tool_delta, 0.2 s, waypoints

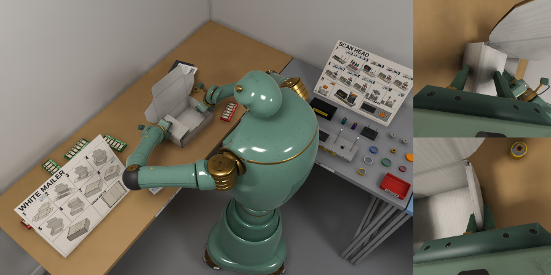R -32 1415 1224, -38 87 31, 63 0 77, 9. L -188 1361 1049, 18 70 69, 46 -68 57, 55. Base. Camera 2301, 0 81 59, 100 0 0

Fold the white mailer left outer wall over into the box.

R497498506501501500499 L497505510512504504499 B500500500
